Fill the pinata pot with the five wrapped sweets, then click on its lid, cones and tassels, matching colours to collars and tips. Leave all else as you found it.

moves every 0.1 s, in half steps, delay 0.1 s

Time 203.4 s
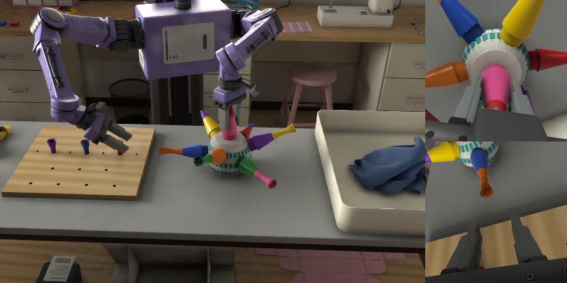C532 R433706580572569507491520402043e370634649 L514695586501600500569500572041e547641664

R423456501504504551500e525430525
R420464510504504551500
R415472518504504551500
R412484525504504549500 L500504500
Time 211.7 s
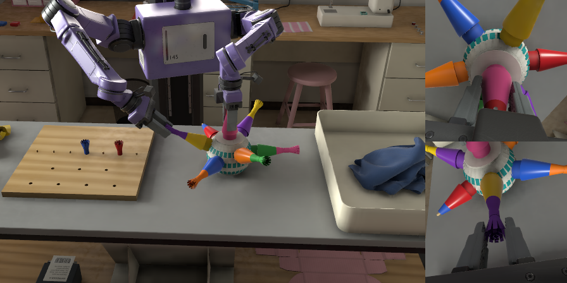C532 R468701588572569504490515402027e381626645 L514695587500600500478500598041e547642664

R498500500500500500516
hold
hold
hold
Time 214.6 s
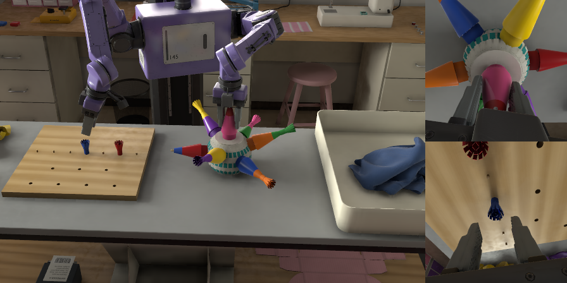C532 R401706599466594503491500400043e404601660 L514695586500600500403500524041e548642663

hold
hold
R494524501e492510487 L500504500
R488548502e491518475 L500508500
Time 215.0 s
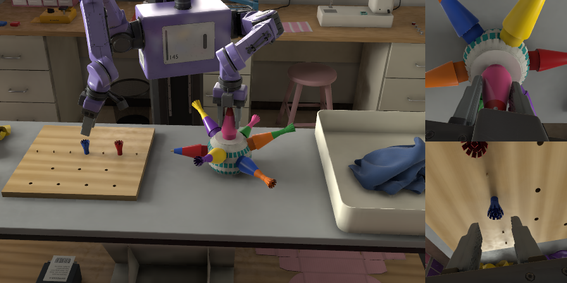C532 R401706599466594503492500400043e404601660 L514695586500600500403500523041e548642663

R479568503e492524465
R478572501e497526463
R480562501
R484548502
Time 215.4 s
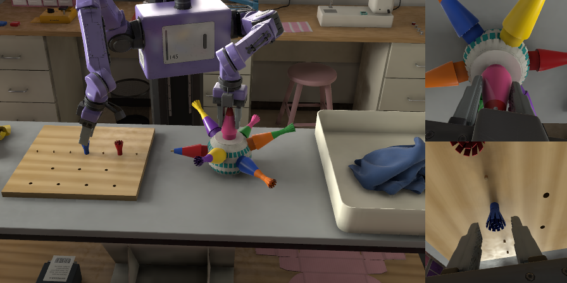C532 R397718599466594503491500400043e403606654 L514695586500600500403500523041e547643663

R490528501
hold
hold
R500502500500500500481
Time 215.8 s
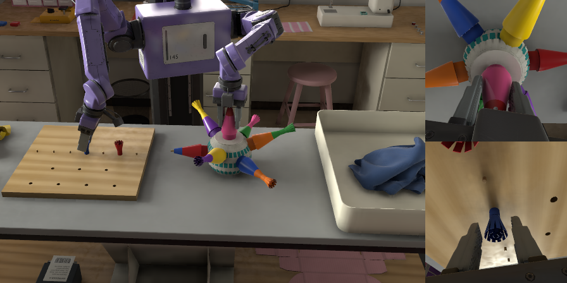C532 R396721599466594503492500400043e403607652 L514695586500600500403500523041e547643663

hold
hold
hold
R500496498
R500478498500500500496
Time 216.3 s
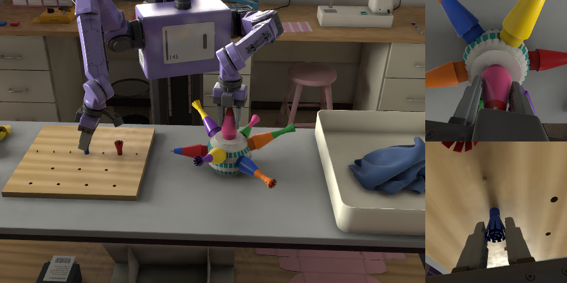C532 R396721600466594503491500400027e403607652 L514695586500600500403500523041e547643663

R502460496500500496500
R516454486500500484500
R529462475502502470500e433506520
R543476465503502458500
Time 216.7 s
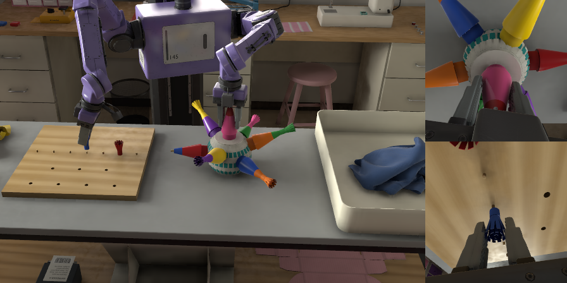C532 R398715598473596503491501400027e398605656 L514695586500600500403500523041e547643663

R551486460504502454500
R559494461504500452500
R563498464504500452500
R567500466502502452500
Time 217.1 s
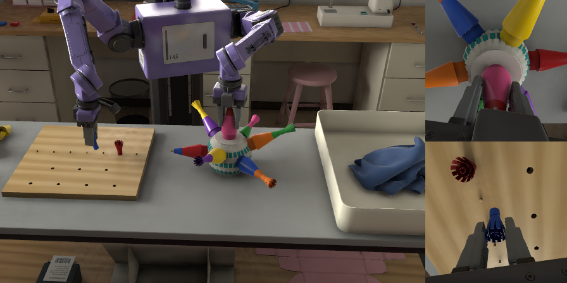C532 R407713592499600506492506401027e386611654 L514695586500600500403500523041e548643663

R566502468502502450500e441556485
R568502472502502450500e444560483
R569502476502502452500e448562483
R571502479504502452500
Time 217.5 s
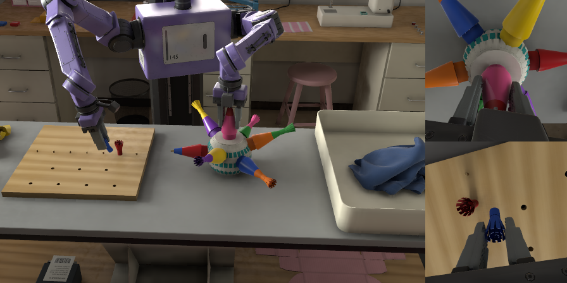C532 R419713587527596507493510401027e378621652 L514695586500600500403500523041e548643663

R571504481504502452500
R570504485502502452500
R570506487502502450500
R570506489502502450500
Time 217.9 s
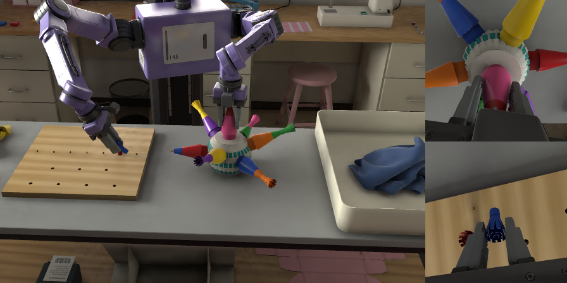C532 R430714584552585509495513401027e372630648 L514695586500600500403500523041e548643663

R570506491502502452500
R569506493502502452500
R569508496504502452500
R568510500504502452500
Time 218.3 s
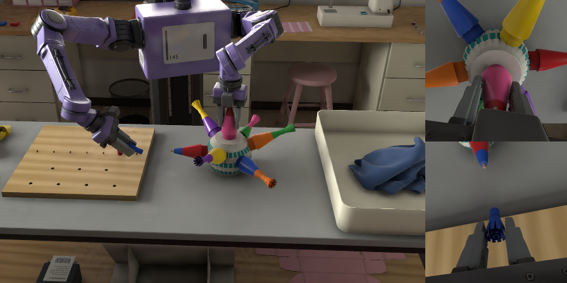C532 R442715583573568510499516401027e369641645 L514695586500600500403500523041e548643663

R566510500504502452500
R566508502502502454500
R562506502501502458500
R546504502502502470500
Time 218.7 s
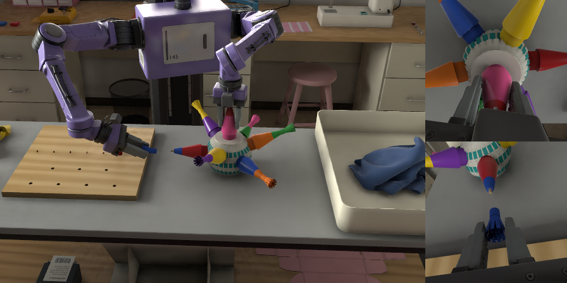C532 R453716583588546510503517402027e369650642 L514695586500600500403500523041e548643663

hold
hold
hold
hold
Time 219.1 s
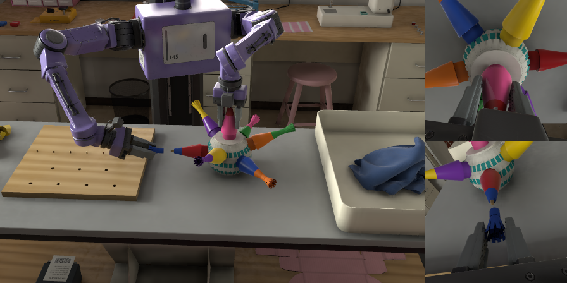C532 R456717584591540510503518402027e370653641 L514695586500600500403500523041e548643663

hold
hold
R502502500
R504502500
hold
R502500500
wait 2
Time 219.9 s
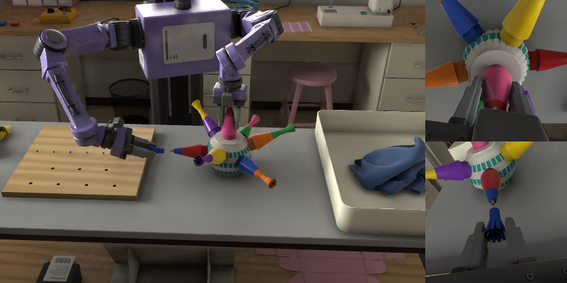C532 R457717584591540510503518402027e370653641 L514695586500600500403500523041e548643663

R510502501500498500500
R520504504500496500500
R528504505
R528504503
R526502501
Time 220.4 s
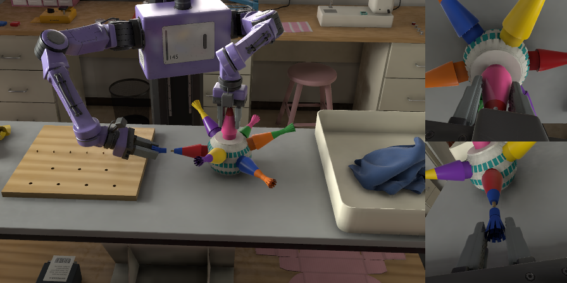C532 R459717585591540512505518402027e372652639 L514695586500600500403500523041e548643663

R524502499
R524502499
R522504501
R516504500
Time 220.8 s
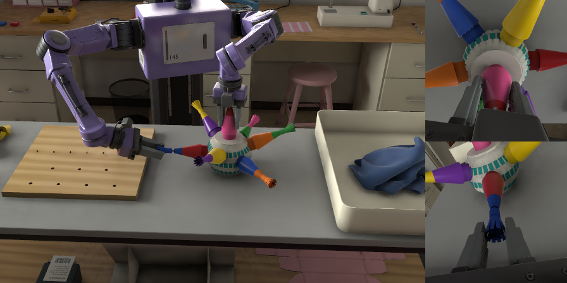C532 R464717585591540512505518402027e374652638 L514695586500600500403500523041e548643663

R512502501
hold
R510502501
R506502501
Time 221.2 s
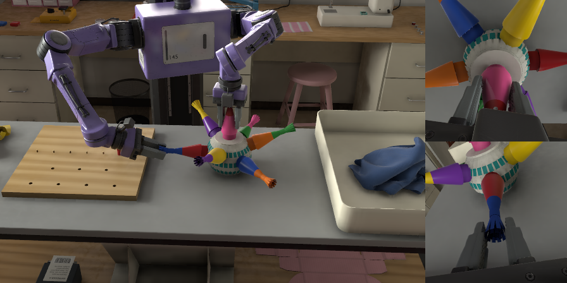C532 R464717585591540512505517402027e374652638 L514695586500600500403500523041e548643663

R504500500
hold
hold
R500500500
R496500500
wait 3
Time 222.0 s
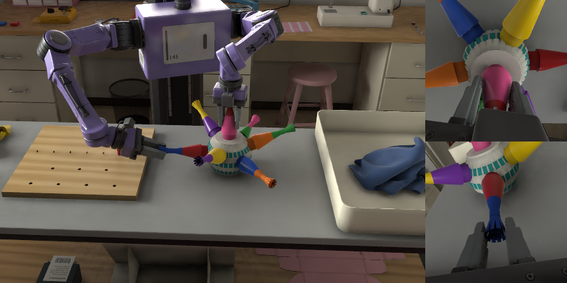C532 R464717585591540512505518402027e374652638 L514695586500600500403500523041e548643663

R496500500500500500516 L500508500500500500518
hold
hold
hold
R486494500500498502500e489502509 L502478502
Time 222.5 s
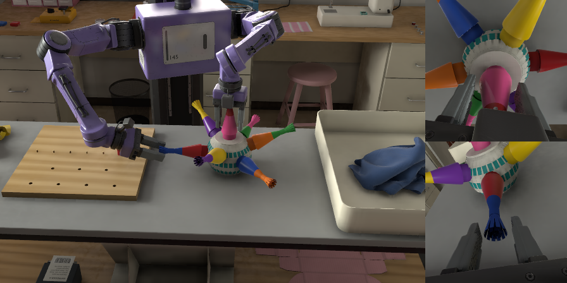C532 R463718585591540512505518402043e373652638 L514696586500600500403500523059e548643663

R462484497499498506500 L502442502
R444478497496492514500 L505404505
R442478499493486525500 L511380511
R447480505490480535500 L534380520
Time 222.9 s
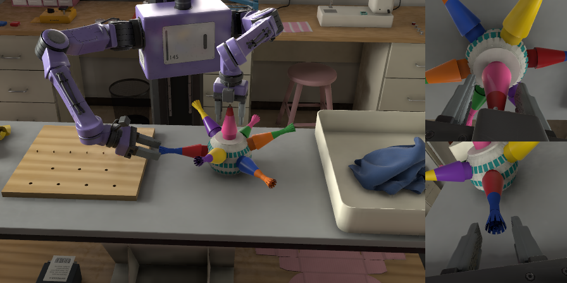C532 R457715584589544513506517402043e371650641 L515686587500600500403500523059e546637665

R457480509489478541500 L569400531
R460478513486476545500 L602428535
R464478516486476545500 L625456532
R463478520484478544500 L634480521
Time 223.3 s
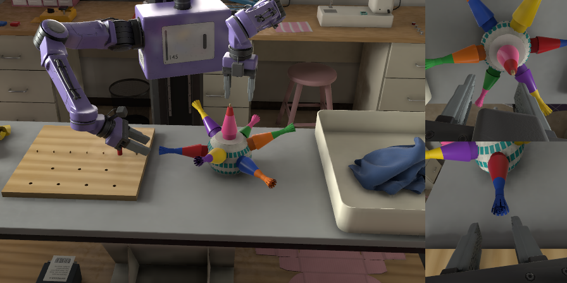C532 R450712585575564520515512402043e373641642 L526670591500600500403500523059e555630670

R465480522484480544500 L638500507
R465480524482480544500 L634516492
R465482526482480544500 L629530480
R467482526480482544500 L620530477
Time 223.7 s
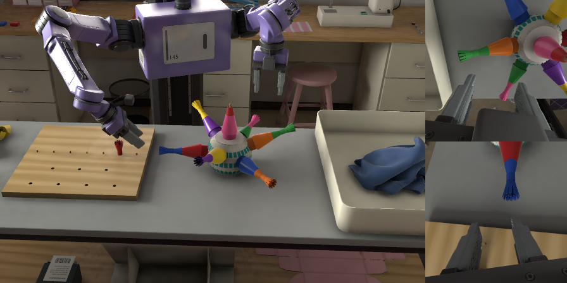C532 R444708589554582520524508403043e375630646 L548670592499600500403500523059e563631673

R467484526480482546500e523438529 L607520481
R467484526478484546500 L580506488
R467484526478486544500 L547500496
R467484524478486544500
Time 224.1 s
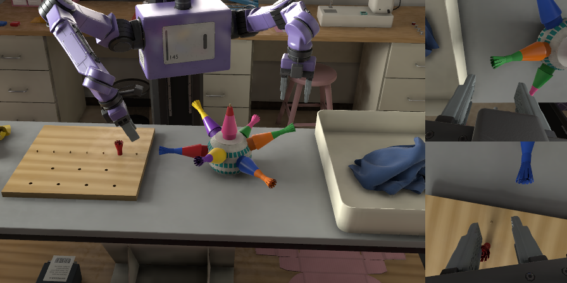C532 R438706593530595514532504405043e379620651 L565673589499600500403499523059e563635671

R465484524478488544500
R463486522478488546500
R463488522478490546500e548444536
R464498518480490544500
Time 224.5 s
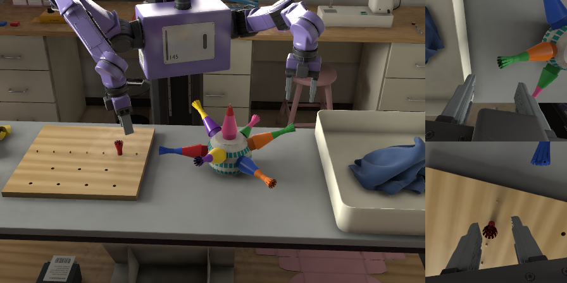C532 R432703597504600502538500407043e387609657 L566673589500600500403500523059e563635671

R466514512483492540500
R475522505486494531500
L500500498
hold
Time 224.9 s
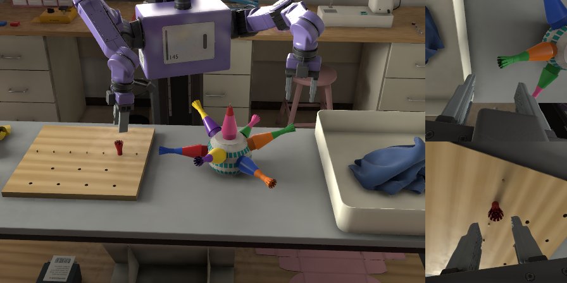C532 R427705599483598492542500409043e394605659 L566673589500600500403500523059e563635671

R498502500
hold
hold
hold
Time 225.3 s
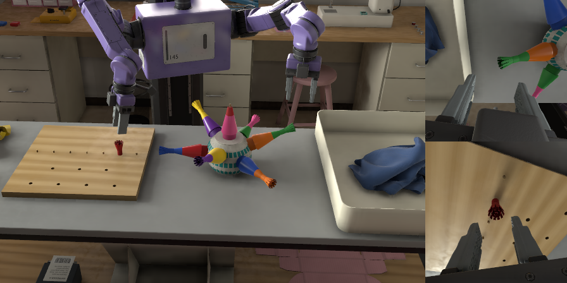C532 R427705599482598491542500409043e395604659 L566673589500600500403500523059e563635671

hold
hold
R498500500
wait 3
R498524500
R498550498e509516473
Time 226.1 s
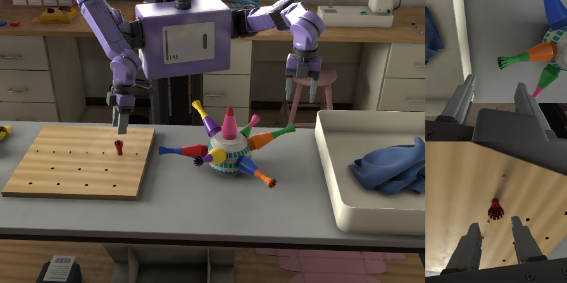C532 R426706599482598491542500409043e395605659 L566673589500600500403500523059e563635671

R493570495e511522463
R491574495e511526461
R489564495e508522467
R492548497e507518475
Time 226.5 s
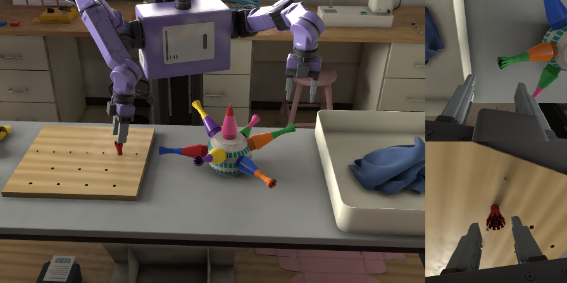C532 R425716598482598492542500409043e397608652 L566673589500600500403500523059e563635671

R494528499e504510484
Re501506494
hold
R500500500500500500481
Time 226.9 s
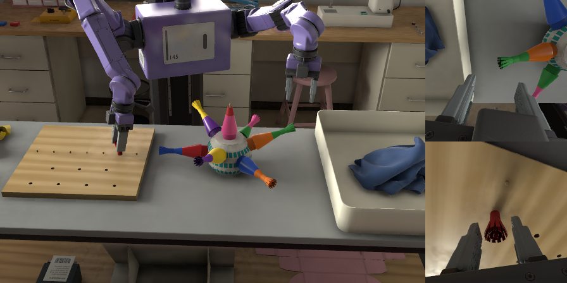C532 R424721598482598491542500409043e397610651 L566673589500600500403500523059e563635671

hold
hold
R500500500
R500496500
R500478500500500500496
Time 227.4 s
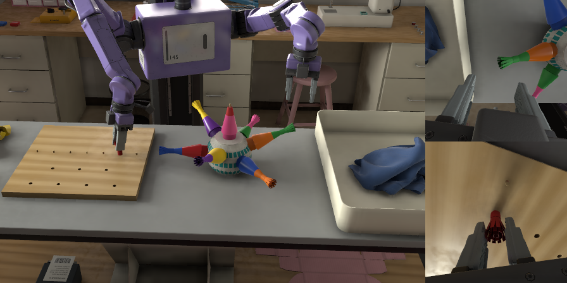C532 R424721598482598491542500409027e397610651 L566673589500600500403500523059e563635671

R502452500500498500500
R514428498500490500500e484478532
R529412496500484500500e486478534
R553402493500476500500e496480530
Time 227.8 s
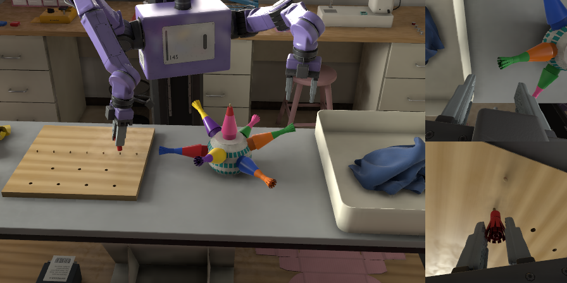C532 R426713597482598491545500410027e395607655 L566673589500600500403500523059e563635671

R574400489500472502500e511482522
R594402488500468500500
R604406487500468500500
R613412486500466500500
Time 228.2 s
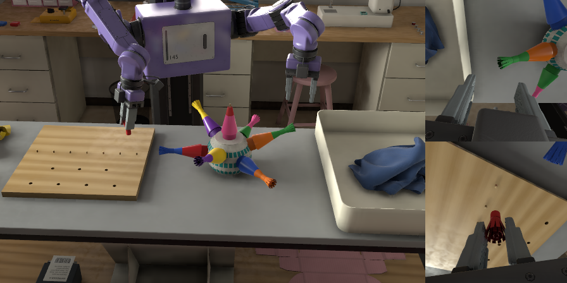C532 R438697596483598488558500419027e399604658 L566673589500600500403500523059e563635671

R619418485500466500500e556494487
R623422483500466500500e561500481
R625426483500468498500e565504480
R627430484500468498500e571508479
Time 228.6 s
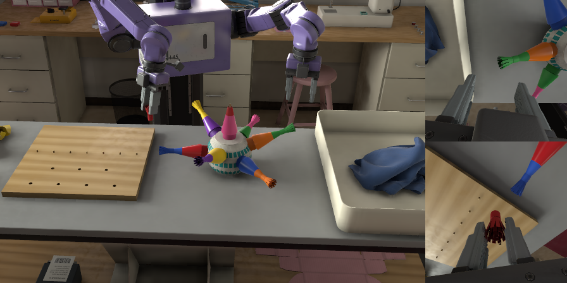C532 R457683593485598485573500431027e409603656 L566673589500600500403500523059e563635671

R627432484500468498500e577512479
R629436484500466500500e583518478
R631438484498466500500e590524477
R631442484498466500500
